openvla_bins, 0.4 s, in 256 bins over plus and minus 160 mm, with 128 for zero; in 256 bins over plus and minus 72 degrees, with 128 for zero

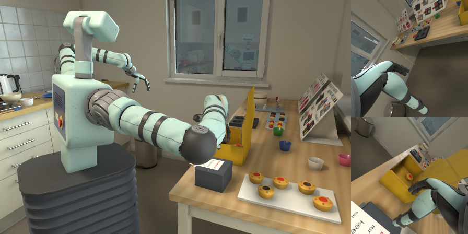R 189 104 971, 7 96 27, 50 -27 82, 71, tips 13 -3 105, 18 81 105, 3 81 105. L -203 -158 1434, 2 96 29, -83 18 -53, 81, tips 13 10 103, 18 -89 104, 3 -90 105. Base. Camera 515, -2 -96 -29

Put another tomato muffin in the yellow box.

143 148 72 130 127 131 223 128 128 128 128 128 128 128 128 128 128 128 127 128 128 128 255 128 128 128 128 128 128 128 128 128 128 128 128
